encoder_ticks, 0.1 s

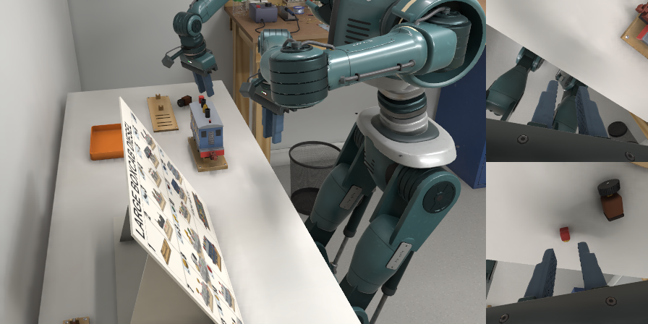R joints 102 66 -123 105 92 -82 10, 374 -377 910, -23 -12 -97, 46 -89 0, 28. L joints 89 21 -99 124 -96 83 -56, 294 29 953, 0 0 -100, 34 -94 0, 24. Torso joints 435. Base. Camera 610 1044 1485, -21 -84 -49, -97 24 0
3204,2797,647,3239,3089,1116,2158,28,3060,2286,919,3462,954,2991,1409,24,435,0,0,2048

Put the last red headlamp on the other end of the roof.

3157,2780,641,3217,3071,1161,2162,28,3060,2286,919,3462,954,2991,1409,24,435,0,0,2048
